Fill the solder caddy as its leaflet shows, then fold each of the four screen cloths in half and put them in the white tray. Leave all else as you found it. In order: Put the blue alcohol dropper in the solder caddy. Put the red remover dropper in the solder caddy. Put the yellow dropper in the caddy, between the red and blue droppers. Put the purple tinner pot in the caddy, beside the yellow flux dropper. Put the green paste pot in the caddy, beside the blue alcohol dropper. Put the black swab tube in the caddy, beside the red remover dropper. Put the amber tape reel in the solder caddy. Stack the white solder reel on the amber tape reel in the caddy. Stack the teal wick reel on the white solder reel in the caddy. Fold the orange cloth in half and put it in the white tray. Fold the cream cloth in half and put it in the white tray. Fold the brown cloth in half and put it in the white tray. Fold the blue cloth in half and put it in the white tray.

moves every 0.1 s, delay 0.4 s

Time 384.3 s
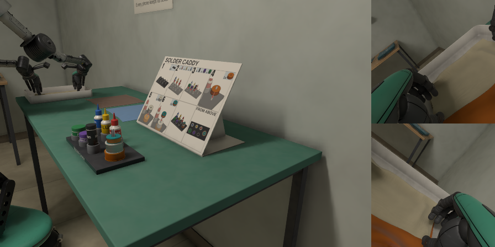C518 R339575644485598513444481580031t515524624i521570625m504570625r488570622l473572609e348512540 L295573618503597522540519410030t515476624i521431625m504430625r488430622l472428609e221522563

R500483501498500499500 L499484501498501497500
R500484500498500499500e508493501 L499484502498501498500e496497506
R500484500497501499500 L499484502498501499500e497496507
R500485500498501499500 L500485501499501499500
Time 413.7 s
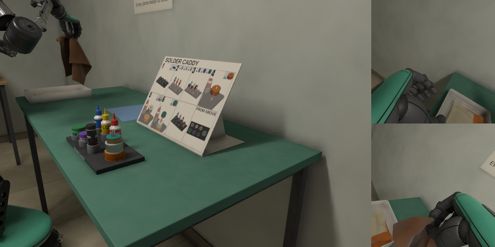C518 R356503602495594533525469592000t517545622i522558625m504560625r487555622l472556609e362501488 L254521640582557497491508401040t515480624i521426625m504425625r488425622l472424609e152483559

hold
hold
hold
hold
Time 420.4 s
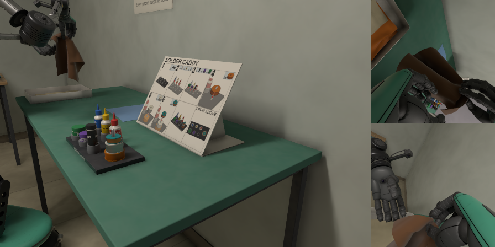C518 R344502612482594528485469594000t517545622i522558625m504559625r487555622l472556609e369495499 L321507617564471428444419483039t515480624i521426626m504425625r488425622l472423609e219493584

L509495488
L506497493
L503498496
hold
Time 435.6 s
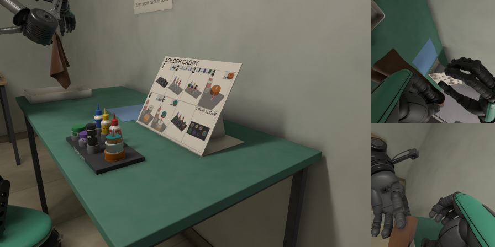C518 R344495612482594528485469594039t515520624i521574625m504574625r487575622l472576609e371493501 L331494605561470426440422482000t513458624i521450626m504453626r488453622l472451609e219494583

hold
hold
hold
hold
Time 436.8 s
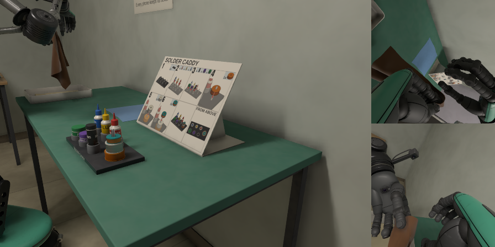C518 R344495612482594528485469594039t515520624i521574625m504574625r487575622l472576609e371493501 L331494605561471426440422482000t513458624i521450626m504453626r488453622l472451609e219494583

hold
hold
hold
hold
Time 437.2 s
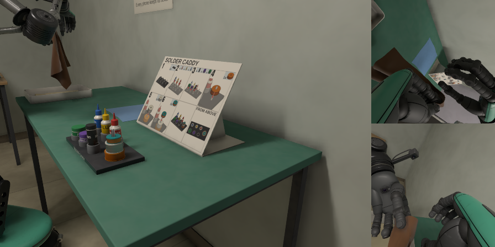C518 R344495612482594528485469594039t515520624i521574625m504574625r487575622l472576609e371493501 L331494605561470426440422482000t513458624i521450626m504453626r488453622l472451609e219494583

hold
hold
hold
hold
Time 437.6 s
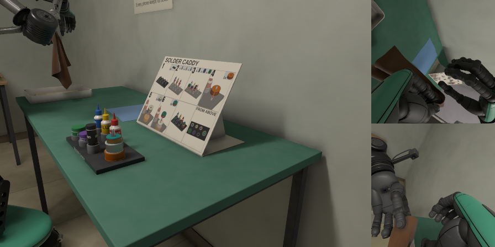C518 R344495612482594528485469594039t515520624i521574625m504574625r487575622l472576609e371493501 L331494605561471426440422482000t513458624i521450626m504453626r488453622l472451609e219494583

hold
hold
hold
hold
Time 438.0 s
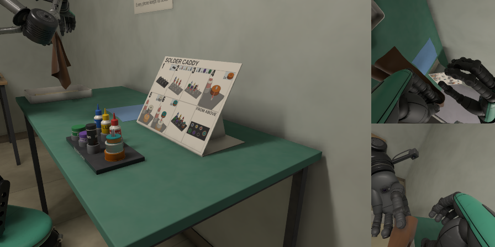C518 R344495612482594528485469594039t515520624i521574625m504574625r487575622l472576609e371493501 L331494605561471426440422482000t513458624i521450626m504453626r488453622l472451609e219494583

hold
hold
hold
hold
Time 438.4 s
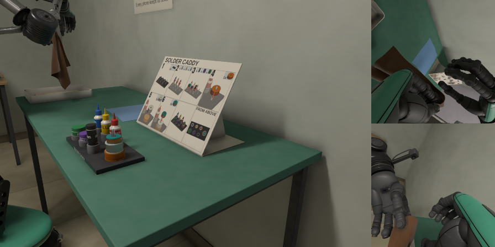C518 R344495612482594528485469594039t515520624i521574625m504574625r487575622l472576609e371493501 L331494605561471426440422482000t513458624i521450626m504453626r488453622l472451609e219494583

hold
hold
hold
hold
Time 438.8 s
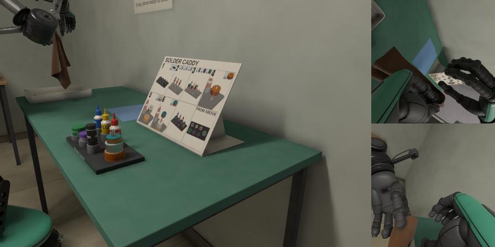C518 R344495612482594528485469594039t515520624i521574625m504574625r487575622l472576609e371493501 L331494605561471426440422482000t513458624i521450626m504453626r488453622l472451609e219494583

hold
R501498499t500498500i500501500m500501500r500501500l500502500 L499499501501500500500
R502496498t500497500i500502500m500502500r500502500 L497498503502500501500
R505494497500500501500 L494495505504499502500
R508493496500500502500 L492493507507499503500
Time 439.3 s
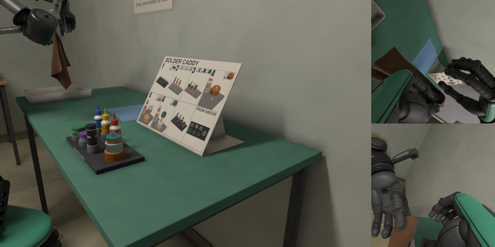C518 R344495612482594528485469594039t515520624i521574625m504574625r487575622l472576609e371493501 L331494605561471426440422482000t513458624i521450626m504453626r488453622l472451609e219494583

R512491495499500503500 L489491509510499503500
R515490494499501504500 L487489510511498504500
R516493496499501505500 L486490510512498505500t507466482
R514497498498501507500 L487490510514498505500
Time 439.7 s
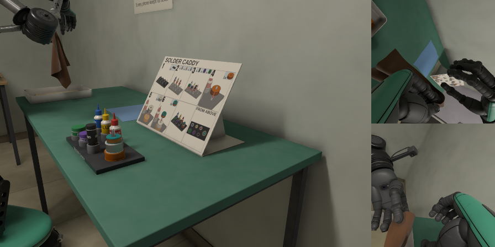C518 R346493611481594528486469594044t514517624i521576625m504576625r487577622l472578609e371493501 L329493607562475426441422478000t513458624i521450626m504453626r488453622l472451609e218493583

R512501500498501508500 L488493509514498505500
R510504502498501508500 L489494508514498505500
R508506502498501508500 L489495507513498505500
R506507502499501509500 L490495507513498505500e486488508
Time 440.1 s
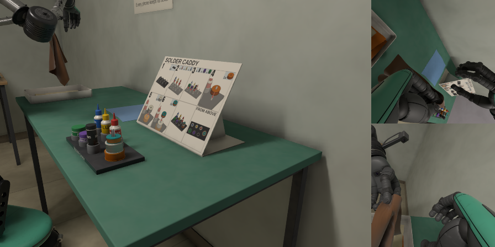C518 R352490609475593527489469595044t514517624i521576625m504576625r487577622l472578609e372492499 L324490611565492424447424463000t512458624i521451625m504452626r488453622l472451609e212490587

R506509502499501509500 L491496506514498505500
R506509501498501508500 L492496505514498505500
R505508501498501508500 L492495504514499505500
R505510501498501508500 L492496504514498506500
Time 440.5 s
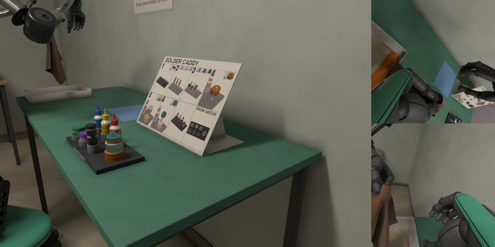C518 R355492610462589525495471595044t514517624i521576625m504576625r487577622l472578609e371494500 L319488615567515428455430444000t512458624i521451625m504452626r488453622l472451609e205484591

R504511502498501508500 L493497504514498505500
R504510502498501508500 L493497504513498505500
R503511501499501508500 L493497504513498505500
R503511501499502508500 L493497504514498505500
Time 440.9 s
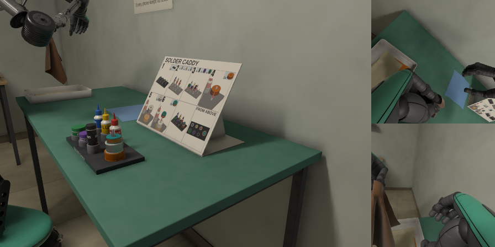C518 R357496610453585524499472596044t514517624i521576625m504576625r487577622l472578609e370495500 L316487617567532433461439431000t512457624i521451625m504452626r488453622l472451609e201481593

R503511501498502509500 L493498503514498505500
R503512500498501509500 L493497504514498505500
R502512500498501508500 L493497504514498506500
R501512501498501508500 L493498503513498506500
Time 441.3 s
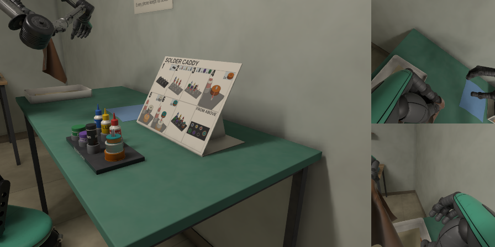C518 R358500611443579523504475597044t514517624i521576625m504576625r487577622l472578609e367498501 L313487620567550444468452419000t512457624i521451625m504452626r488453622l472451609e197477594

R500513501498501508500 L493498503513498505500
R499514501498501508500 L493498504514498505500
R497514501499501508500 L493498504514498505500
R496515502499501508500 L492498504514498505500
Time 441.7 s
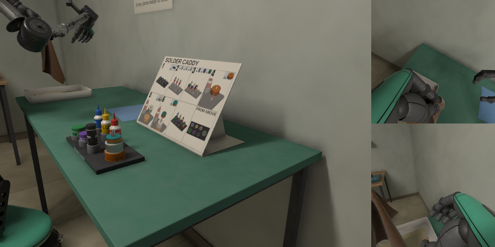C518 R359505611434572522509478597044t514517624i521576625m504576625r487577622l472578609e365500501 L309486622563565458474467409000t512457624i521451625m504452626r488453622l472451609e194474595

R495516503498501508500 L492500504514498505500e494493501
R494516503498501508500 L492500504514498505500
R493517504498501508500 L492500505513498505500
R492518504498501508500 L491500505513498505500
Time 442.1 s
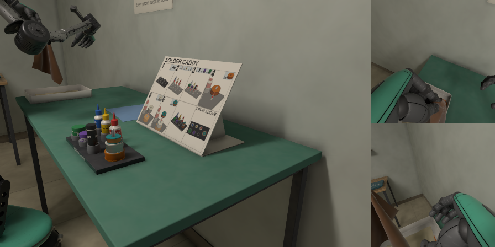C518 R358511611426563522513481597044t514517624i521576625m504576625r487577622l472578609e362503502 L306486624559577475478485404000t512457624i521451625m504451626r488453622l472451609e192472595

R491518504499501509500 L492500504514498505500
R490518505499502509500 L492501504514498505500
R489519505498502508500 L491502505513497505500
R489520505498501508500 L491501505513497505500
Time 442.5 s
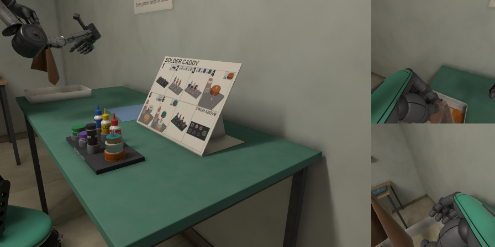C518 R355519613418553521517487598044t514517624i521576625m504576625r487577622l472578609e357507504 L302486627553585495482506402000t512457624i521451625m504451626r488453622l472451609e189469596

R488520505498501508500 L491502505514498506500
R487520505498501507500 L492502505514498506500
R487519505499501507500 L491502505514498505500
R488519505499501507500 L491503505513498505500e496498499
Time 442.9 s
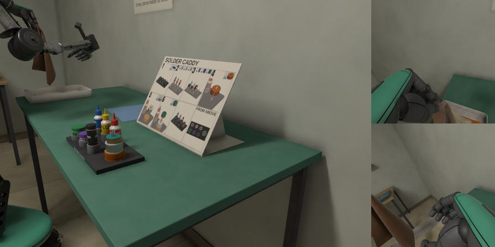C518 R351526615413544522520491598044t514517624i521576625m504576625r487577622l472578609e353509505 L298487630547587512484522404000t512457624i521451625m504451626r488453622l472451609e188469595

R487519505499501507500 L491503505513498505500
R488517504499501506500 L492503505512498504500
R490514503499501505500 L494503504510498504500
R492511503499501504500 L495502503508499503500
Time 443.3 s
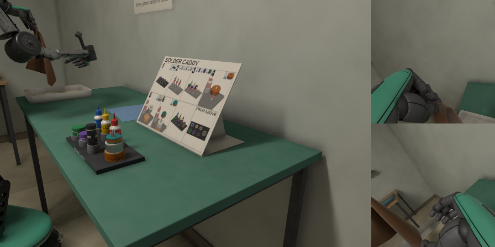C518 R345534617409534522522495597044t514517624i521576625m504576625r487577622l472578609e348512508 L294488633540586532484540410000t511457624i521451625m504450627r488453622l472451609e187469595

R495507502 L497501501506499502500
R497504501499500501500 L498501501
R499502500 L499500501501500500500
L499500500501500500500
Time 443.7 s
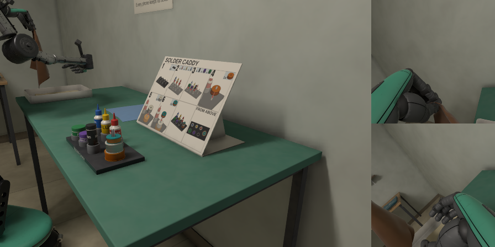C518 R340542619406525523524499597044t514517624i521576625m504576625r487577622l472578609e343513512 L291489636533581548484555418000t511457624i521451625m504450627r488453622l472451609e185470594

hold
L500500500
hold
hold
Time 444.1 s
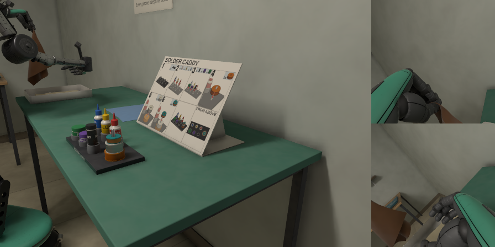C518 R339543619406525523524500597044t514517624i521576625m504576625r487577622l472578609e342513513 L290489636532580551484557420000t511457624i521451625m504450627r488453622l472451609e185470594

hold
hold
hold
hold
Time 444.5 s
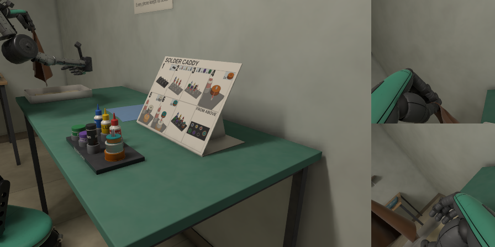C518 R339543619406525523524500597044t514517624i521576625m504576625r487577622l472578609e342513513 L290489636532580551484557420000t511457624i521451625m504450627r488453622l472451609e185470594

hold
hold
hold
hold
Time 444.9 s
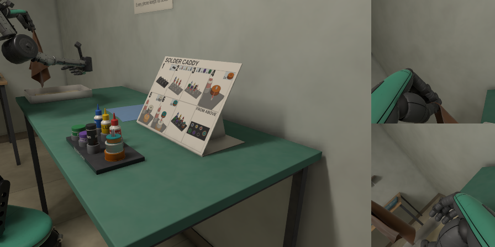C518 R339543619406525523524500597044t514517624i521576625m504576625r487577622l472578609e342513513 L290489636532580551484557420000t511457624i521451625m504450627r488453622l472451609e185470594

hold
hold
hold
hold
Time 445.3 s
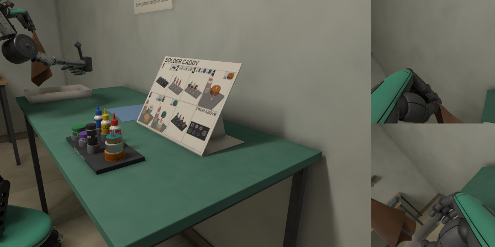C518 R339543619406525523524500597044t514517624i521576625m504576625r487577622l472578609e342513513 L290489636532580551484557420000t511457624i521451625m504450627r488453622l472451609e185470594

hold
hold
hold
hold
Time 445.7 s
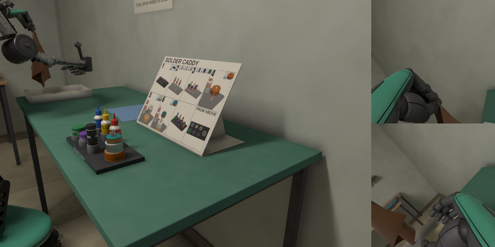C518 R339543619406525523524500597044t514517624i521576625m504576625r487577622l472578609e342513513 L290489636532580551484557420000t511457624i521451625m504450627r488453622l472451609e185470594

hold
hold
hold
hold
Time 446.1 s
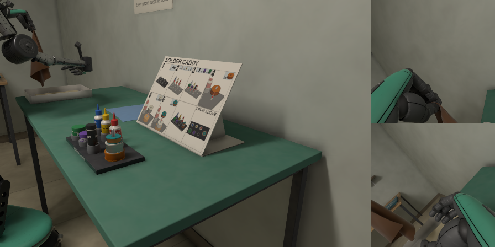C518 R339543619406525523524500597044t514517624i521576625m504576625r487577622l472578609e342513513 L290489636532580551484557420000t511457624i521451625m504450627r488453622l472451609e185470594

hold
hold
hold
hold
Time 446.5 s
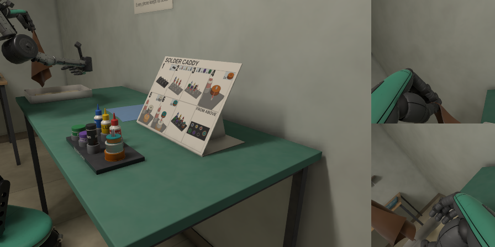C518 R339543619406525523524500597044t514517624i521576625m504576625r487577622l472578609e342513513 L290489636532580551484557420000t511457624i521451625m504450627r488453622l472451609e185470594

hold
hold
hold
hold
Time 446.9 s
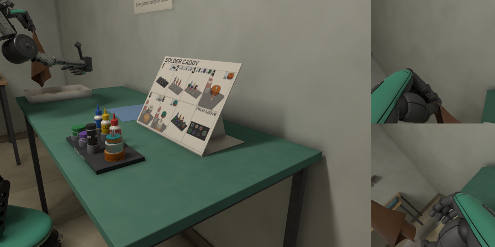C518 R339543619406525523524500597044t514517624i521576625m504576625r487577622l472578609e342513513 L290489636532580551484557420000t511457624i521451625m504450627r488453622l472451609e185470594

hold
hold
hold
hold
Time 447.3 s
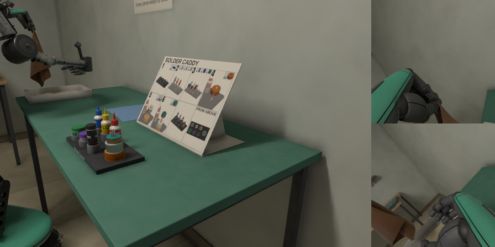C518 R339543619406525523524500597044t514517624i521576625m504576625r487577622l472578609e342513513 L290489636532580551484557420000t511457624i521451625m504450627r488453622l472451609e185470594

hold
hold
hold
hold
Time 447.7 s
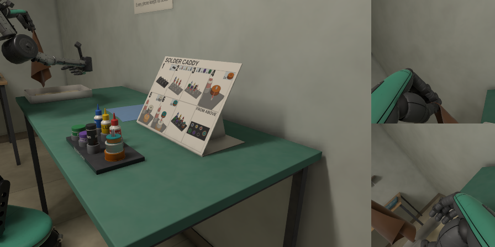C518 R339543619406525523524500597044t514517624i521576625m504576625r487577622l472578609e342513513 L290489636532580551484557420000t511457624i521451625m504450627r488453622l472451609e185470594

hold
hold
hold
hold
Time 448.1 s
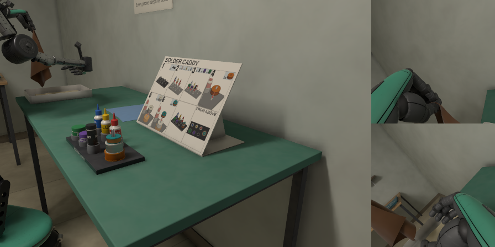C518 R339543619406525523524500597044t514517624i521576625m504576625r487577622l472578609e342513513 L290489636532580551484557420000t511457624i521451625m504450627r488453622l472451609e185470594

hold
hold
hold
hold
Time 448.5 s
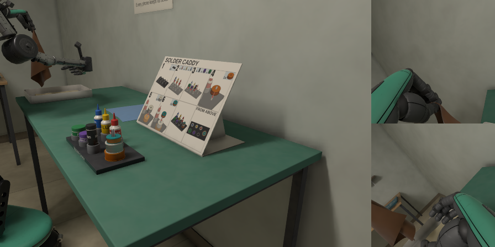C518 R339543619406525523524500597044t514517624i521576625m504576625r487577622l472578609e342513513 L290489636532580551484557420000t511457624i521451625m504450627r488453622l472451609e185470594

hold
hold
hold
hold
